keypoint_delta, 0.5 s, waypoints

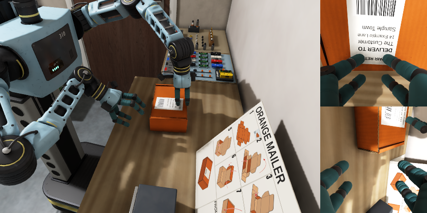R -96 528 556, 75 66 -6, 66 -75 -6, 73, tips 19 -45 131, 19 44 131, -19 44 131, -19 -44 131. L 91 536 654, 9 100 0, 8 0 100, 26, tips 18 21 131, 19 -21 131, -19 -21 131, -19 21 131. Base. Camera 634, 0 66 75, 100 0 0

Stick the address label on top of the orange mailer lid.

R504485492478511500495515500t500499500i500501500m500501500r500499500 L504511500501501495502501504t500500500i500501501m500500500r500500500 B500500500
